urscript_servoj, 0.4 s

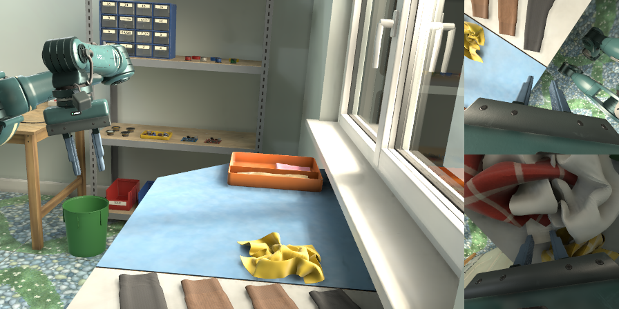R joints 103 74 -122 85 96 -71 -66, 439 -495 755, 1 1 -100, 97 -25 1, 33. L joints 111 45 -82 132 106 -96 19, 324 137 965, 18 0 -98, -92 -34 -17, 33. Torso joints 268. Base. Camera 661 -659 1242, -8 96 -28, 99 10 6
servoj([1.8028, 1.2890, -2.1270, 1.4826, 1.6747, -1.2325, -1.1576]) # right
rq_move(179) # right
servoj([1.9328, 0.7856, -1.4335, 2.3105, 1.8443, -1.6771, 0.3276]) # left
rq_move(177) # left
set_torso([0.268])
set_base([0.000, 0.000, 0.0000])

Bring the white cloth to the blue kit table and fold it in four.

servoj([1.7991, 1.2902, -2.1274, 1.4856, 1.6731, -1.2279, -1.1556]) # right
rq_move(203) # right
